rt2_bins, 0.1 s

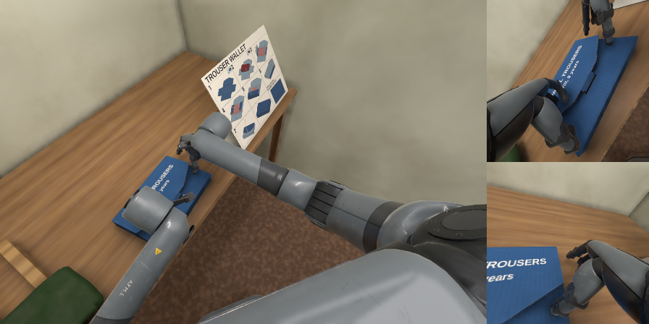R 628 -5 48, -16 30 -94, 97 23 -9, 65, tips 17 -8 122, 29 103 124, 6 44 75, -13 40 66. L 432 117 63, -17 5 -98, -93 -34 14, 29, tips 17 -15 108, 27 -77 109, 6 -44 75, -13 -41 67. Base. Camera 118 -25 689, 55 -20 -81, -34 -94 0

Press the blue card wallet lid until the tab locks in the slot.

0 128 128 128 128 128 128 83 128 128 128 128 128 128 128 128 128 128 128 128 128 128 127 128 128 128 176 128 128 128 128 127 128 128 128 128 128 128 128 128 128 128
